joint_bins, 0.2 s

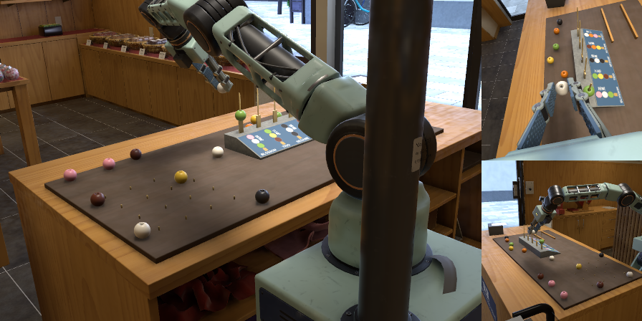R joints -4 61 -35 39 -10 68 72, 738 -271 181, 13 -67 -73, -98 -19 0, 27. Torso joints 300. Base. Camera -352 532 468, 74 -58 -35, -63 -77 -5

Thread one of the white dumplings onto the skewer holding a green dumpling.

126 114 124 141 126 132 129 40 128 128 128 128
